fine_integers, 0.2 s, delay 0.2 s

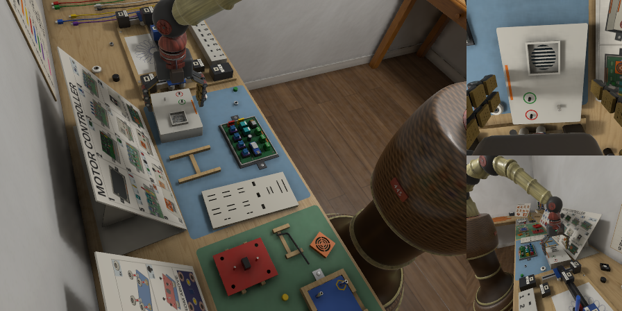R 699 -416 57, 1 0 -100, 100 5 1, 132. Base. Camera 788 252 755, -24 -54 -81, -96 28 10
69867,-41572,5719,21683,22684,149,13200,0,0,0

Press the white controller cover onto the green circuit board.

69922,-41573,2301,21709,22714,144,11300,-1,0,0
